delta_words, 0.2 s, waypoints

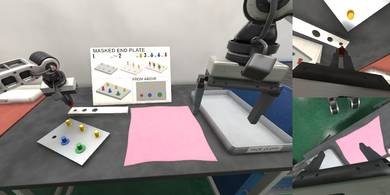R 177 184 229, 0 100 0, -97 0 24, 110. L -345 318 478, -9 94 34, -97 0 -25, 14. Base. Camera 1214, 0 53 85, 100 0 0

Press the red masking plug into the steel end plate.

R right 0 L up 10 near 80 cw 1 close 2 B499500500
